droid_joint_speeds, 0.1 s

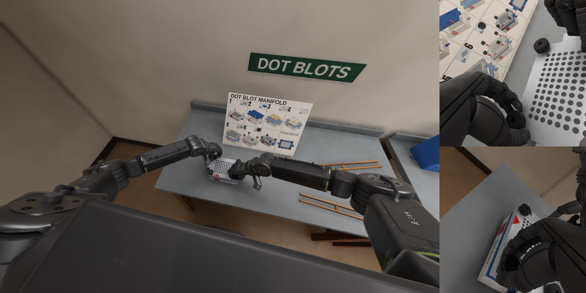R joints 55 30 -100 93 67 -32 -18, 400 -2 76, 0 -2 -100, 12 99 -2, 21, tips 13 23 105, 20 56 106, 6 58 106, -8 34 54, -18 33 49. L joints 29 38 -60 93 38 -43 11, 485 122 77, -2 0 -100, -78 62 2, 26, tips 13 -18 104, 20 -56 105, 5 -58 105, -9 -33 54, -18 -33 49. Torso joints 870. Base. Camera 123 16 747, 54 12 -83, 22 -98 0

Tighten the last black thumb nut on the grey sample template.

[0.03, -0.10, 0.00, -0.19, 0.45, -0.21, -0.71, 0.80, 0.003, -0.010, -0.008, 0.000, -0.053, -0.009, 0.008, 0.010, -0.008, 0.000, 0.000, 0.000, 0.000, 0.000, 0.000, -0.13, -0.14, 0.12, 0.06, -0.44, -0.32, 0.49, 0.74, 0.000, 0.000, 0.000, -0.010, 0.040, 0.001, 0.000, 0.032, 0.003, 0.000, 0.000, 0.000, 0.000, 0.000, 0.000, 0.001, 0.000, 0.000, 0.00]
